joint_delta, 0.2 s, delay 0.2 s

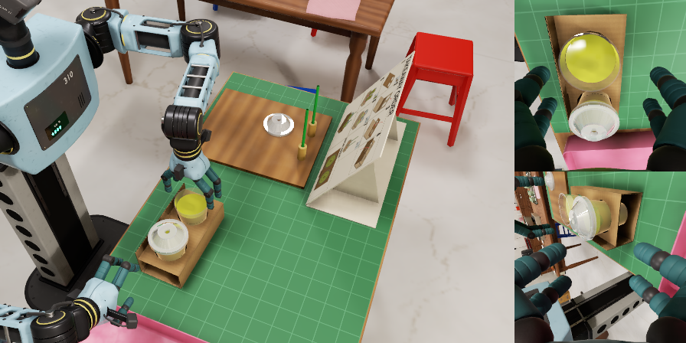R joints 19 54 1 95 -68 101 -70, 436 -284 178, -1 82 -57, 2 -57 -82, 59, tips 19 -38 120, 19 38 120, -19 38 120, -19 -38 120. L joints 94 13 -86 88 -87 95 72, 453 -19 169, 1 -1 -100, 100 -6 2, 96, tips 19 56 131, 19 -56 131, -19 -56 131, -19 56 131. Torso joints 653. Base. Camera 853 -655 1125, -23 60 -77, 93 38 2

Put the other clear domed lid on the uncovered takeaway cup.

R499500500499500501499500t500500500i500500501m500500501r500500500 L467738492620483486356501t500500500i500500500m500499500r500500500
